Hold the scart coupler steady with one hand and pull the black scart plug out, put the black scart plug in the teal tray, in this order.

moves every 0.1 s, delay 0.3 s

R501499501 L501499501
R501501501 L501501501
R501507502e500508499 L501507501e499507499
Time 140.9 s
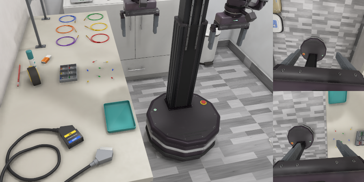C541 R505611461500600500402500480110e463502508 L587620453500600500402500480110e636598523

R501514502e500516500 L501514502e499515499
R501519501e500521500 L501520502e499520499
R501524501e499524498 L500524501e500521500
R500524501e499524498 L501524501e500520500
R500520501e499522499 L501521501e499519499
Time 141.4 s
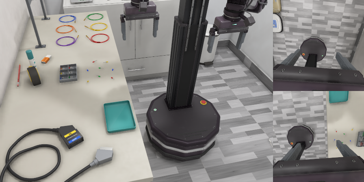C541 R505616461500600500402500480110e463506508 L587625454500600500402500480110e636601523

R501518501e500521500 L501519501e499519499
R501518502e500520500 L501518502e499520499
R501519502e500521499 L501519501e499520499
R501520501e500522499 L501520501e499520499
R501520501e500522499 L500520501e499520499
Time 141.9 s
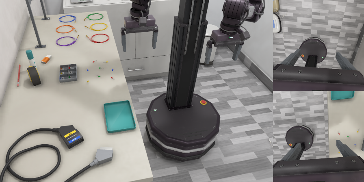C541 R505629461500600500402500480110e463520508 L587639454500600500402500480110e636615523

R501518501e500521500 L500518501e499520498
R501516501e500520501 L501517501e499520498
R501512501e501517502 L501513501e498519497
R501506501e501509501 L501506501e498511497
Re500503500 Le499502498
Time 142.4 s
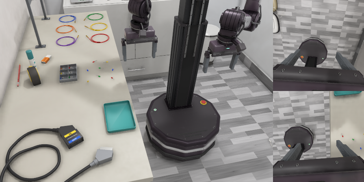C541 R505640461500600500402500480110e463532508 L587650453500600500402500480110e636627523

hold
R500500502
hold
hold
R501499501
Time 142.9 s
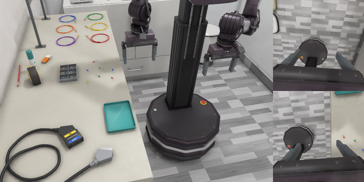C541 R505642461500600500402500480110e464534508 L587651453500600500402500480110e635629522

L501502502
Re500504502 L500506502e499506499
R501499501e501505504 L500508501e499510498
Re502505505 L501510501e499511498
Re502506505 L501511501e499512499
Re502508506 L501514501e499515499
R501498501e502509508 L501516501e499517499
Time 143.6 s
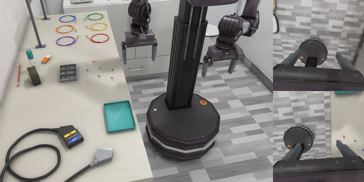C541 R505642461500600500402500480110e464535510 L587655453500600500402500480110e636633523

Re503510508 L501518501e499518499
Re503511508 L500519501e499519499
Re503512509 L500519501e499520499
Re503514509 L501520501e499520499
Re503514508 L501520501e500520499
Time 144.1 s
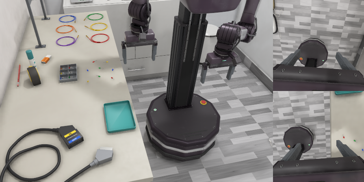C541 R505642461500600500402500480110e466540515 L587664454500600500402500480110e635643523

Re503514508 L501520501e500520499
Re503514508 L501520501e499520499
Re503515507 L501520501e499520499
Re503515507 L500519501e499520499
R501500501e503514506 L500517501e499518499
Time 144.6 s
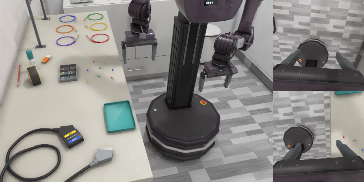C541 R505642461500600500402500480110e467545519 L587674454500600500402500480110e636652523

Re502513505 L501515501e499516499
Re502511503 L501513501e499514499
R500500502e502509502 L500511501e500511499
Re501507502 L500509501e500509499
R501500501 L501507501e499507499
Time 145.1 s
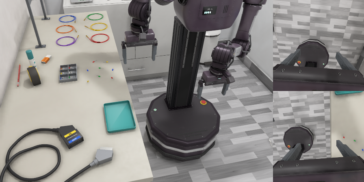C541 R505642461500600500402500480110e469554524 L587686454500600500402500480110e635664523

L501504501e499504500
hold
hold
R494501494499499500460e504493499 L498499493496503500460
R487501484498497499500e508487497 L496497484490507500460
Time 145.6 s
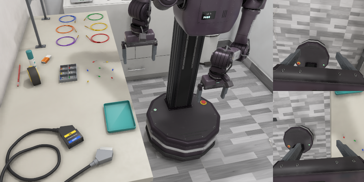C541 R505642461500600500402500480110e470557525 L587689454500600500402500480110e635667523

R479501474497495498500e505491492 L493495473485511499460
R473501467495494498500 L490493464480514498500
R469502462495493498500 L487491459477516498460
R468502461495493498500 L485488458475517499461
R468501461494493499500 L484485460475519498500
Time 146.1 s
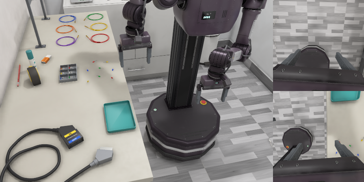C541 R497642452502600497403501474086e472553522 L584688444501599483400499493095e639666517

R469500461494493499500 L484482463476519496500
R469500460495493498500e500505473 L482480464476519496500
R469501460495493498500e502505471 L481478466476520496500
R468501460494493498500e502507470 L480477471476520495500
R468501461494493498500e504507468 L478475476477520495500
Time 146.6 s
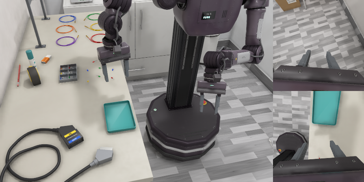C541 R479644429507599488408502461070e471556509 L575680422493581442404510526048e651660503

R469501461494493498500 L479476480479519495500
R469500461494493498500 L482478484481517496500
R469500461495493498500 L487484489486512497500
R470500461495493498500 L492490494491508498500
R471500462494494498500 L496494497495504499500
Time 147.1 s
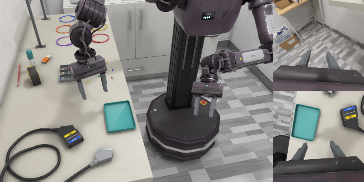C541 R461645406514597481414502449070e474560491 L564668407473553419420535549048e661645488

R473500465494495498500 L499497500
R480500475496495499500
R488500485497497499500e507526481
R496498493498499500500e503514491
hold
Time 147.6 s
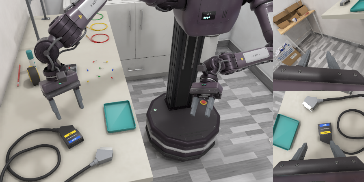C541 R444646386521595475421501439070e482573469 L560664404467544417427543552048e662642486

R502498502499500500500
hold
hold
R502499502
L501498501
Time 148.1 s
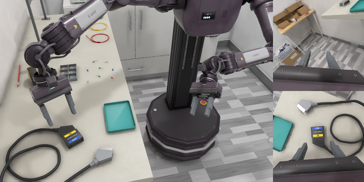C541 R442646382522594473423500437070e482575468 L560664404467544417427543552048e662642486

L501498502
hold
hold
hold
R502508501
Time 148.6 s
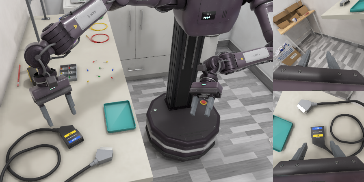C541 R442646382522594473423500437070e482575468 L560664404467544417427543552048e662642486

R503517500 L501499501
R503524499499500501500
R503527499
R503523500499501501500
R503516500499501501500
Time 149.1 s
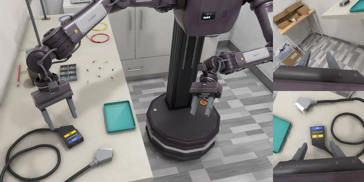C541 R443653381521594473423499437070e482579467 L560664404467544417427543552048e662642486

R503507501499500501500
hold
hold
R502498502500500500460
R502499502500500500460
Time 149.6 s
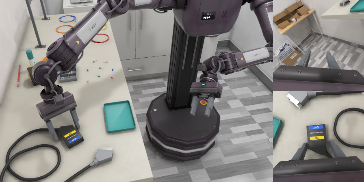C541 R443661381520594472422497437070e481582467 L560664404467544417427543552048e662642486

R502499502500500500460
R501498502
R501497502499500500460
R502498502499500500460
R502498503500500500490
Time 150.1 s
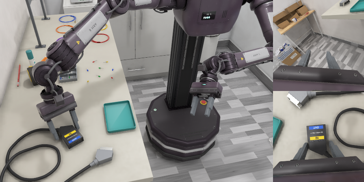C541 R443661380520594472422498437050e481582467 L560664404467544417427543552048e662642486

R502498503500500500490
R501498502500500500490
R501498502
hold
hold
hold
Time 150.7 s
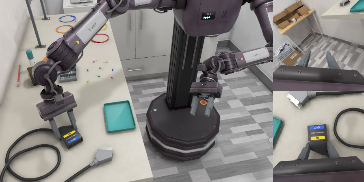C541 R443661381520594472422498437049e481582467 L560664404467544417427543552048e662642486

hold
hold
R503497503
R503496504
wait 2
R502498503
hold
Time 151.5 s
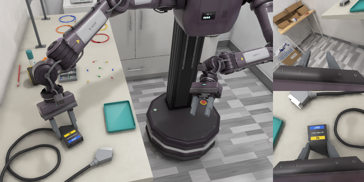C541 R444661381520594472422498437049e481581467 L560664404467544417427543552048e662642486

hold
hold
R503489502 L497495501496504499500
R504478503 L491490500492507497500
R509468505 L486484499487511496500
R514464509500501501500 L480480499483515495500
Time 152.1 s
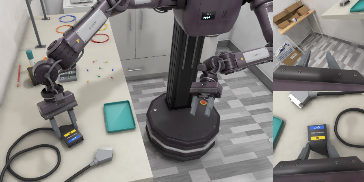C541 R444661381520594472422498437049e481580468 L560664404466543417427544553048e663641485

R523471517501502501500 L479478500481517494500
R532483525501503500500 L477477502480519493500
R537491529502503500500 L477479506480520493500
R539494531502503500500e490483532 L477480510479520493500
R540496531502504500500e491487531 L478481513479520493500
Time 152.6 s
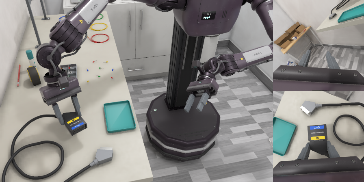C541 R452646386519594472421497439049e479564479 L550655403447523418447566553048e663632479

R541496531502504500500 L479483516479520493500
R541495531502503501500 L482486518479520493500
R540495531502503501500 L484489521480520493500e495481491
R540496531502504500500 L486490523480520493500
R540496530501504500500 L486493523481520493500
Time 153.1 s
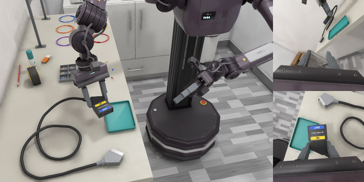C541 R473644402516595473417499445049e472558498 L537645409421504439476590536048e663623474

R538496529501503500500 L478497514485516495500
R535496527502502500500e500497511 L467499504490510497500
R526497520501502500500e501497506 L469501498495505498500
R517498514e501498503 L478502497
R510498508501500500500e500499500 L490501498
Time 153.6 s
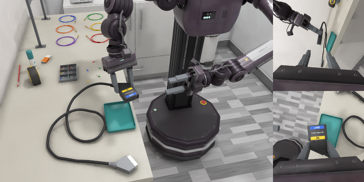C541 R493642417514596475413499450049e470558508 L528641418406498467495599510048e658616471

hold
R502498501500500500500 L502499500
hold
hold
hold
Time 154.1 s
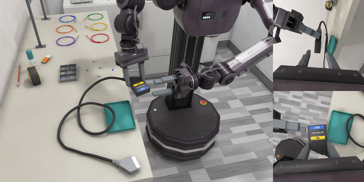C541 R501642423513596476412500452049e470557511 L517642417404499472497600506048e648616470

R500499501
R499500501
hold
hold
hold
L493499499
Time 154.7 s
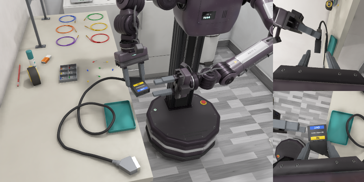C541 R501642423513596476412500452049e470557511 L517642417404499471497600506048e648616470

L484499496
L477499495
L475498494
L479498495
L486499497
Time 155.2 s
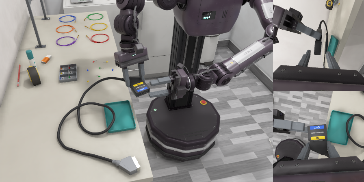C541 R501642423513596476412500452049e470557511 L511642415404499472497600506048e641618470

L494499499
hold
R501498501
L501498501500500500460
L501498501500500500460
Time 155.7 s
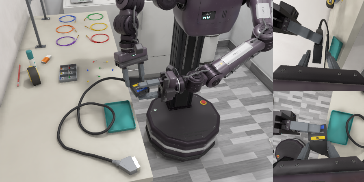C541 R501642423513596476412500452049e470557511 L504642412404499472497600506048e632619471

L501499502500500500460
L501499502
L501499502500500500467
hold
hold
hold
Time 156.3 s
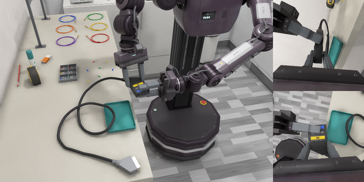C541 R501642423513596476412500452049e470557510 L504642412404499471497600506022e632619471

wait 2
R499497505
R497497509499501500500
R498497510499505500500
R499497510500508500500
R499498508501508500500
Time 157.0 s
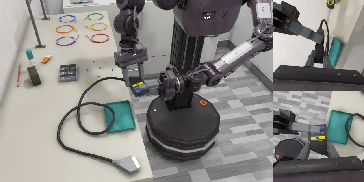C541 R500642424513596475412499453049e470557512 L503642413404499472497600506021e632619471

R498498506501506500500 L505502494
R497498505501498500500
R496498505501490500500
R496498505501485499500
R496498504502484499500
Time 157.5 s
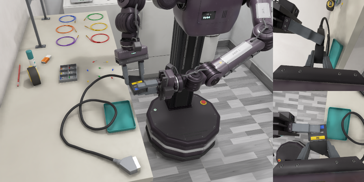C541 R500642425511596474409499459049e469557514 L502641414404499473497600507022e632618471

R498498505502489500500
R500498507501496500500
R501498508501504501500
R501498508501511501500
R501498507501515501500e501499501
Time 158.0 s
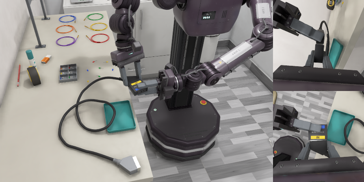C541 R498642425516596476417500444049e470557514 L502642414404498473496600507022e632619471

R501498507501515501500e501498500
R500498506501510501500
R499498505501503501500
R497498504501495500500
R496498504501490500500
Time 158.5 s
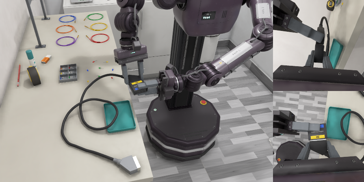C541 R500642426510596473408499461049e470557515 L503641414404498474496600507022e632619471

R497498504501492500500
hold
R499498505
R499498505501499501500
R498498505501498501500
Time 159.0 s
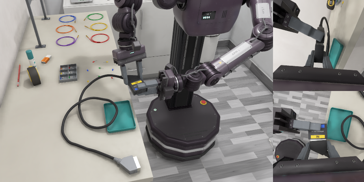C541 R499642426513596475412500453049e469557515 L502642414404498472496600507021e632619471

R497498506501492500500
R495498506501488500500
R496498506502491500500
R499498507502496500500
R501498507501504501500
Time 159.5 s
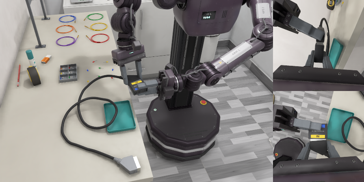C541 R498642426516596476416500445049e470557515 L502641414404498472496600507022e632619471

R501498507501511501500
R501498507501515501500
R500498507501515501500
R500498505500509501500
R501499502500502501500
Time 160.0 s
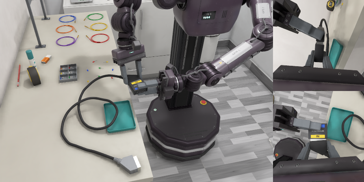C541 R499642427512596474411499455049e469557516 L503641414404498473496600507022e632619471

R500500502501494500500
R499499501501489499500e502497497
R499499501500492500500
hold
hold
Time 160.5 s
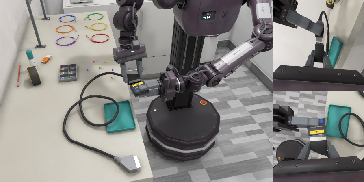C541 R498641428513596476411500454049e470557516 L504642412404499471497600506021e632619471

hold
R494498504
R487499506 L502499502
R482501496499501500500 L508499504
R480504482499502500500 L515499505e513496497
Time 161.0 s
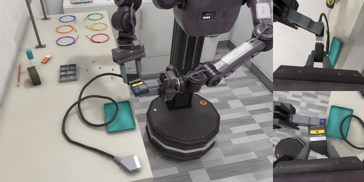C541 R497641428513596476412500452049e470556517 L504642412404499472497600506021e632619471

R486509471499503500500 L522499506
R494512466498505500500 L525499508
R498511465497505499500 L521499507
R498510465496505499500 L514498506
R497512467497505500500e503509470 L507499505
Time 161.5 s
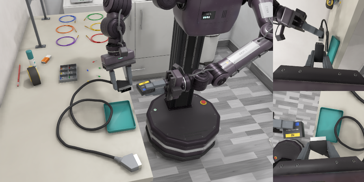C541 R489646417513596474410500457049e469560508 L512642415404499471497600506021e642617470

R497514470497505500500e506506471
R499516480e504507479
R500517492e502508486
R501514499499500500500e500507492
R501511501e500505495
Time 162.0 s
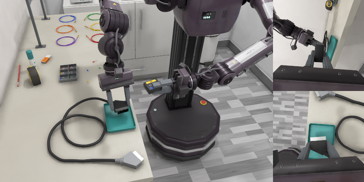C541 R487654400512594469406500465049e470565494 L516642416404499472497600506021e646617470

Re501502496
R501501502
hold
hold
R500499502500500500513
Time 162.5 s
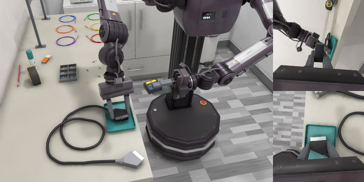C541 R488660399512594468406500465049e469568492 L516642416404499472497600506021e646617470

hold
hold
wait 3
R501497502
R501489502
R501480502
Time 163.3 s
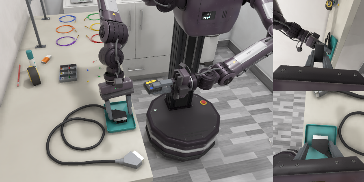C541 R487660399512594468406500465062e469568492 L516642416404499472497600506021e646617470

R501468501
R501459502500500500513
R504456504
R509458508500499500500
R521468516501497500500e506483509
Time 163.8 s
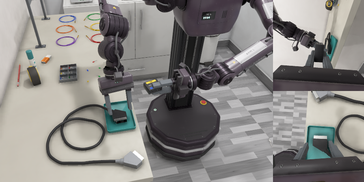C541 R488649399512594468406500465062e470563495 L516642416404499472497600506021e646617470

R531479524502495501500e505486509
R537489529503495501500
R539496530503495501500 L501499501
R538498529502494501500
R534499526502495501500
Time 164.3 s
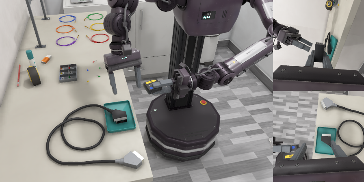C541 R498632407513595470408500460075e472556502 L516642416404499472497600506021e646617470

R526499520502496500500
R517499514502498500500
R509499507501499500500
R503499503
hold
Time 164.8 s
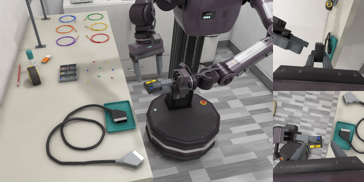C541 R515632420513596475412500452075e472555504 L516642416404499472497600506021e646617470

hold
R500505502
R500511503500501500500
R499517504500502500500
R498519504500502500500
